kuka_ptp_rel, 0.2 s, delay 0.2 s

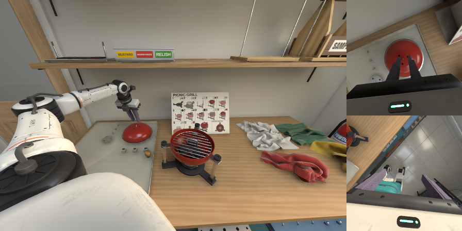R joints 153 36 -112 100 -39 100 -120, 336 -161 1258, 0 0 -100, 0 -100 0, 128. L joints 85 99 -85 77 86 -72 17, 358 734 980, 26 20 -94, 62 -78 1, 26. Torso joints 394. Base. Head 50 30. Camera 128 69 1388, 56 66 -50, 77 -64 0

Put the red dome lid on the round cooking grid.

R: PTP_REL {A1 -0.02, A2 -0.08, A3 0.00, A4 -0.06, A5 0.01, A6 0.00, A7 0.00}
L: PTP_REL {A1 -0.07, A2 0.01, A3 -0.11, A4 -0.16, A5 0.13, A6 0.16, A7 -0.17}
